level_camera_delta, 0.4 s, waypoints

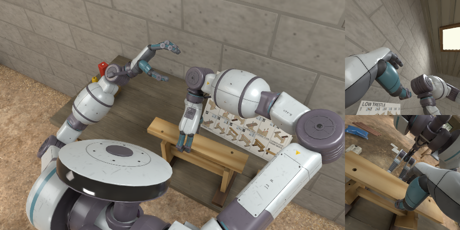R 30 956 667, -1 100 0, -47 0 -89, 65, tips 22 15 154, 30 99 155, 5 100 155. L -46 748 878, 85 -1 -52, -36 71 -61, 90, tips 21 -3 153, 29 -113 155, 6 -113 155. Base. Camera 1222, -3 77 64, 100 4 0

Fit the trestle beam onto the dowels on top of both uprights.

R510510511499500499485t505554484i500465492m501479495 L500500500500500500499t501500500i500500500m501500500
